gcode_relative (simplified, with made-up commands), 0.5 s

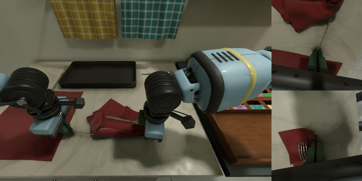R 406 -51 817, 0 2 -100, -99 13 0, 2. L 414 238 821, 0 -1 -100, -100 2 0, 3. Base. Head 0 45. Camera 227 0 1208, 71 0 -71, 0 -100 0

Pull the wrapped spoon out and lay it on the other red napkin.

T1 G91 G1 X0.0 Y0.0 Z0.0 A0.0 B0.0 C0.0 S3.7
T2 G91 G1 X0.0 Y12.6 Z0.1 A0.0 B0.0 C0.0 S3.7
